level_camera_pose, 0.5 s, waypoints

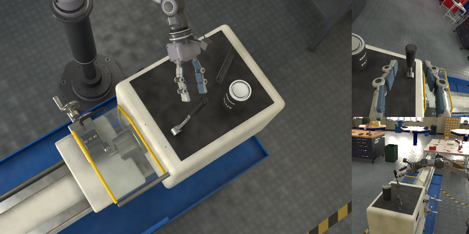R 138 1136 424, 28 53 -80, -75 -41 -53, 54. Camera 2454, 7 95 29, 100 -8 0
R535784356528553420425459447054

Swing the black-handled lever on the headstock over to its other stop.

R538789347529548417424458450054
